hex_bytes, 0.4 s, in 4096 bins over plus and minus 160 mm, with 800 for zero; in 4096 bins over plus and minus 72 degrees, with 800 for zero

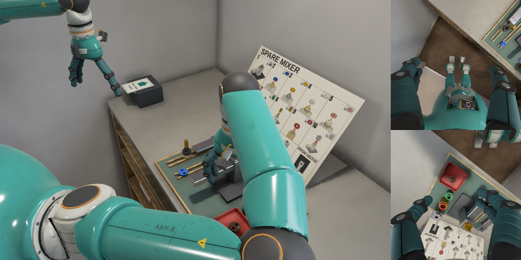R 72 523 473, 0 100 1, -91 0 41, 84, tips 0 -54 146, 12 47 147, -12 46 147. L -289 433 754, 0 100 0, 89 0 -45, 126, tips 0 75 145, 12 -74 147, -12 -74 147. Base. Camera 714, -2 62 78, 100 3 0

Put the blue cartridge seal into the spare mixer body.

7179904818018038EF93780088780180074C80180074C801800800800800800800000800800800800800800800800800800800800
